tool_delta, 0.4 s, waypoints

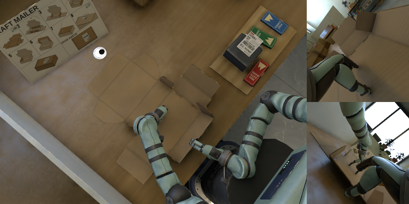R 191 1343 102, -38 88 30, -77 -47 43, 64, tips 13 1 105, 17 77 106, 4 78 105. L 40 1407 245, -1 100 0, -57 0 -82, 43, tips 11 -1 105, 11 -76 107, 5 -38 55. Base. Camera 1422, 0 98 21, 100 0 0

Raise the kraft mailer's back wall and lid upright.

R506501526500500500498t500505500i500511498m500493500 L501502509500501500498t501499500i501499500m500500500 B500500500
